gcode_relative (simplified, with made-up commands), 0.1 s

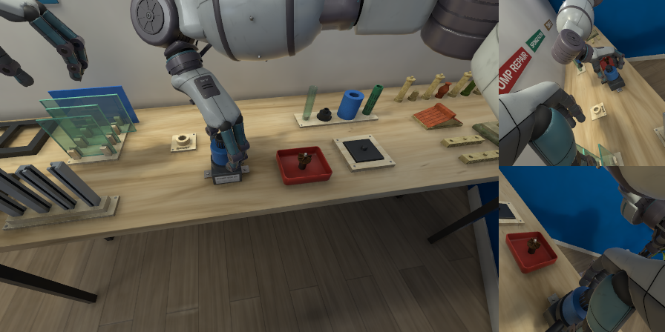R 578 83 940, 0 0 -100, -76 -65 1, 72, tips 21 12 153, 30 104 155, 6 104 155. L 614 416 1086, 0 0 -100, -42 91 1, 64, tips 21 -16 153, 30 -100 155, 5 -100 155. Camera 246 5 1265, 65 4 -75, 7 -100 0

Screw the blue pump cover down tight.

T1 G91 G1 X-0.2 Y0.3 Z0.0 A0.0 B0.0 C0.0 S72.0
T2 G91 G1 X-0.3 Y0.3 Z0.0 A0.0 B0.0 C0.0 S63.8
